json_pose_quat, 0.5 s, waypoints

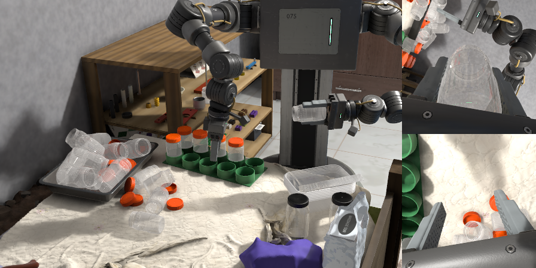R 580 -274 170, 3 -12 -99, 100 3 2, 64. L 467 2 267, 24 -97 0, 21 5 98, 54. Base. Camera 1963 1 923, -88 -20 -44, -20 98 -5
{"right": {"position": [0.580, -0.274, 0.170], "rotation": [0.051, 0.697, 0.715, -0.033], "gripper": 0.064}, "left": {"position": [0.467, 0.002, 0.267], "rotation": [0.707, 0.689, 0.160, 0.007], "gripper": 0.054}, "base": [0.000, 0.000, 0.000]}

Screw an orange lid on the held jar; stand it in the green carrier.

{"right": {"position": [0.649, -0.402, 0.060], "rotation": [0.001, 0.770, 0.637, 0.002]}, "left": {"gripper": 0.045}}
